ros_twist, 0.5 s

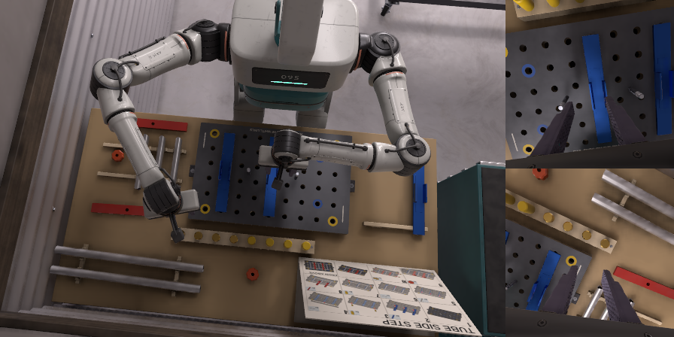R 516 -267 997, 0 0 -100, 27 -96 0, 43. L 362 -2 942, 0 0 -100, -1 -100 0, 56. Base. Camera 649 -53 2110, -24 -3 -97, -8 100 -1

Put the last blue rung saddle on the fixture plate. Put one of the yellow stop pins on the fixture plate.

right_twist: {linear: {x: 0.051, y: 0.229, z: -0.058}, angular: {x: 0.00, y: 0.00, z: -0.28}}
right_gripper: {position: 0.043}
left_twist: {linear: {x: 0.007, y: 0.232, z: 0.019}, angular: {x: 0.00, y: 0.00, z: 0.00}}
left_gripper: {position: 0.056}
cmd_vel: {linear: {x: 0.000, y: 0.000}, angular: {z: 0.000}}
